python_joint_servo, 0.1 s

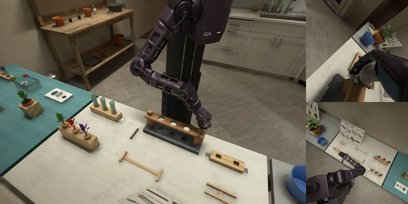R joints -3 42 -29 114 34 -48 -8, 377 -141 131, 9 -3 -100, 72 69 5, 7, tips 13 29 104, 20 48 105, 5 49 105, -8 34 55, -18 33 50. Torso joints 867. Base. Camera 774 -529 724, -71 24 -66, 33 95 0
arm.servo_j([-0.051, 0.725, -0.512, 1.992, 0.592, -0.842, -0.141])
arm.gripper.move(0.007)
arm.move_thumb(0.013, 0.029, 0.104)
arm.move_index(0.020, 0.048, 0.105)
arm.move_middle(0.005, 0.049, 0.105)
arm.move_ring(-0.008, 0.034, 0.055)
arm.move_little(-0.018, 0.033, 0.050)
torso.move(0.867)
base.move(0.000, 0.000, 0.000)

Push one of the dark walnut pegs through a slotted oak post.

arm.gripper.move(0.000)
arm.move_thumb(0.014, 0.039, 0.101)
arm.move_index(0.019, 0.043, 0.104)
arm.move_middle(0.005, 0.046, 0.104)
arm.move_ring(-0.008, 0.034, 0.053)
arm.move_little(-0.017, 0.033, 0.048)
